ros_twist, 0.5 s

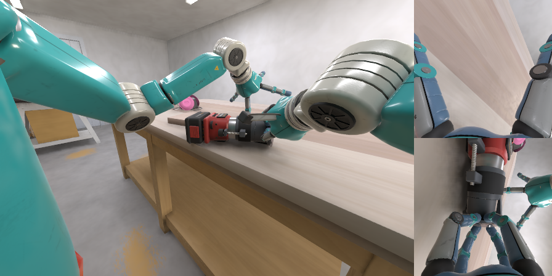R 501 205 1010, 68 60 -43, 68 -29 67, 18, tips 0 -14 121, 11 0 124, 0 17 122, -14 0 123. L 654 330 1052, 79 -5 -61, 61 16 78, 126, tips 0 105 99, 104 0 100, 0 -104 101, -104 0 100. Camera 140 67 1108, 65 68 -35, 72 -69 0

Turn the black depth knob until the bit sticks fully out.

right_twist: {linear: {x: 0.000, y: 0.000, z: 0.000}, angular: {x: 0.00, y: 0.00, z: 0.00}}
right_gripper: {position: 0.003}
right_thumb: {thumb_x: 0.000, thumb_y: 0.000, thumb_z: 0.000}
right_index: {index_x: 0.000, index_y: 0.000, index_z: 0.000}
right_middle: {middle_x: 0.000, middle_y: 0.000, middle_z: 0.000}
right_ring: {ring_x: 0.000, ring_y: 0.000, ring_z: 0.000}
left_twist: {linear: {x: -0.058, y: -0.006, z: 0.101}, angular: {x: 0.01, y: -0.02, z: 0.00}}
left_gripper: {position: 0.126}
left_thumb: {thumb_x: 0.000, thumb_y: 0.000, thumb_z: 0.000}
left_index: {index_x: 0.000, index_y: 0.000, index_z: 0.000}
left_middle: {middle_x: 0.000, middle_y: 0.000, middle_z: 0.000}
left_ring: {ring_x: 0.000, ring_y: 0.000, ring_z: 0.000}
